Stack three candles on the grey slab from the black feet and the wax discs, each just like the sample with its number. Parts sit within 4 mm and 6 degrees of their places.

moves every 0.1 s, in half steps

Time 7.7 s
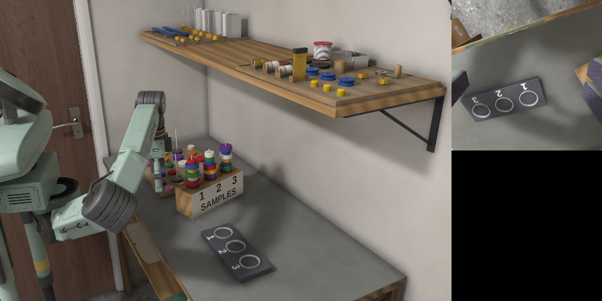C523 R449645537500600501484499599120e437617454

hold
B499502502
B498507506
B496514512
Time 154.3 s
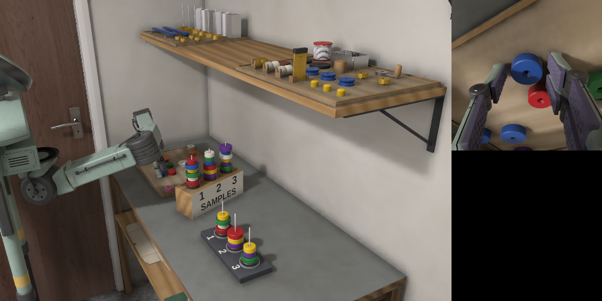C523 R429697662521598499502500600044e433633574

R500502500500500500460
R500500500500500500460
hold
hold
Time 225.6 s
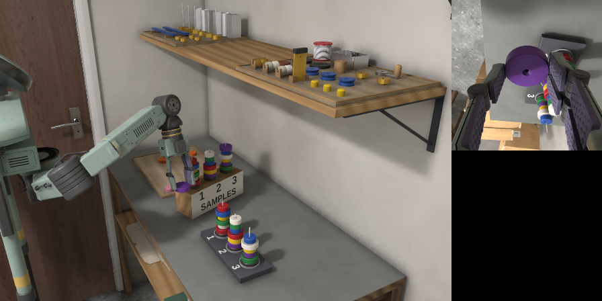C523 R467655552516596478580501559048e398624504

R607500409500496497500
R602502411499496496500
R605502408497496497500
R607504409499496498500
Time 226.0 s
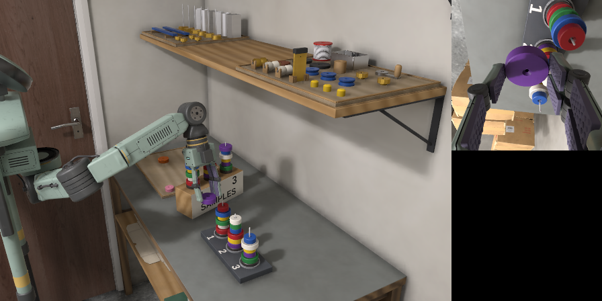C523 R489655534516596479579501561048e403627506

R607506409
R604508409497498497500
R595512417497498497500
R584514429
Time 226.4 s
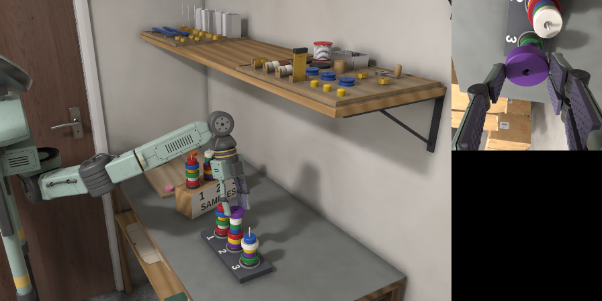C523 R509658516516597480578500563048e413629516

R562514449
R541512464497498497500
R523508480
hold
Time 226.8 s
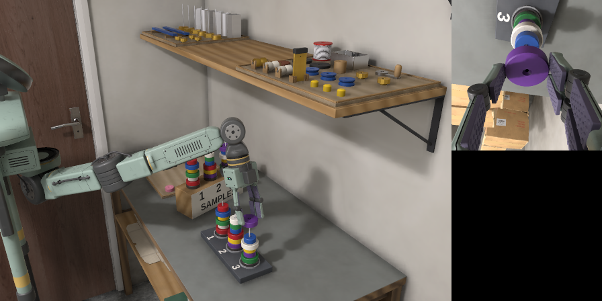C523 R516660510517596479578500563048e420631525

hold
hold
R502510499
R502518496
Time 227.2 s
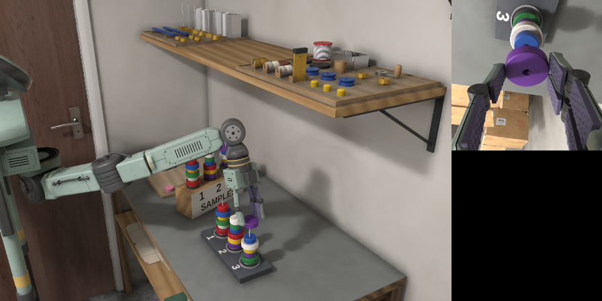C523 R516661510518596478577500563048e420631524

R500526497
R500528500
R500534500
R500538500
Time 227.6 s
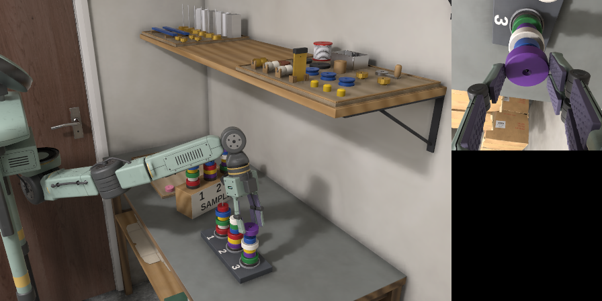C523 R516667510518596478577500563048e419634521

R500528500
R500512500500500500510
hold
hold
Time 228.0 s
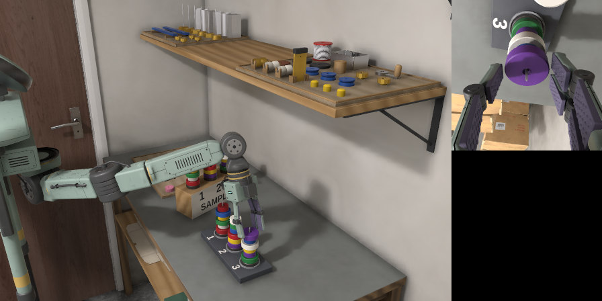C523 R516670509518596478578500563058e419636519

hold
hold
hold
R492486509
R483468520
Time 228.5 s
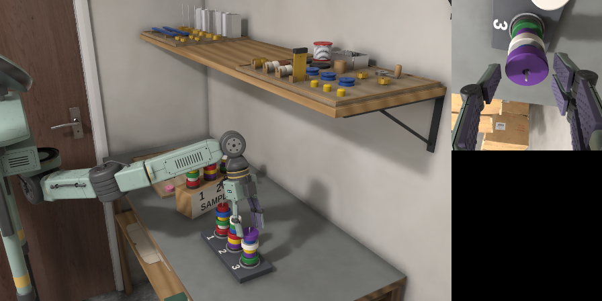C523 R515668511517596478577500563059e418636519

R463446537500492500500
R450436549499482498540
R440438553497464497540
R440450547496448495540
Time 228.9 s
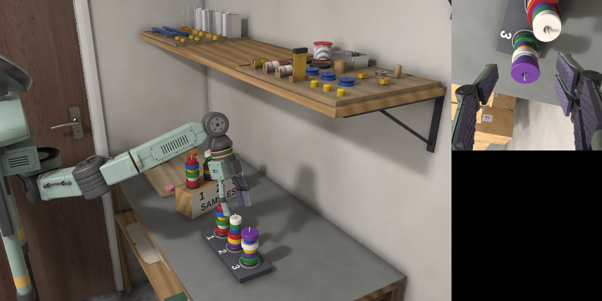C523 R505656521524595480565500576069e410629512

R444464539496440495540e443498444
R449470536498438494540
R450474533498436494539
R450474533499436493500
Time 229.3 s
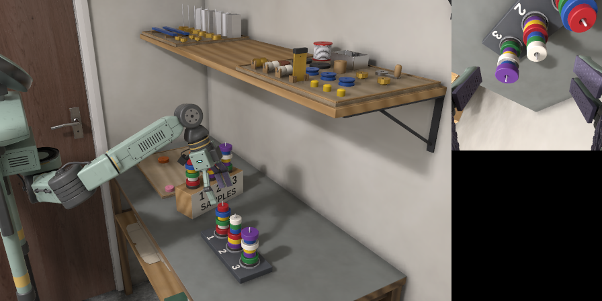C523 R494650528535593490525501597103e399629501

R450474533500438494500
R450474533500440494500
R452476534500446494500
R454476532502452496500
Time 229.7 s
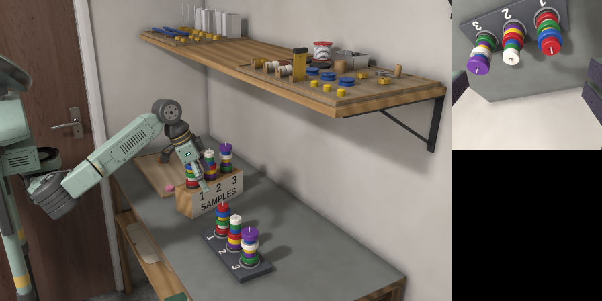C523 R484644535541591505485501599120e390633494

R460480527503464497500
R470486521502476499500
R485494510
R495498504
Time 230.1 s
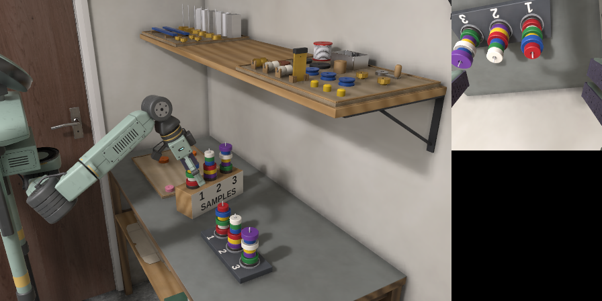C523 R479642538541591512471501596120e388634492

hold
hold
hold
hold
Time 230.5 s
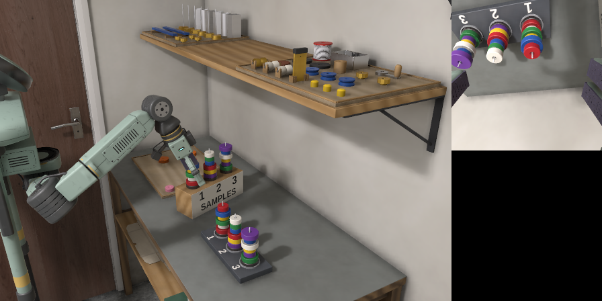C523 R479642538541591512471500596120e388634492

hold
hold
hold
hold
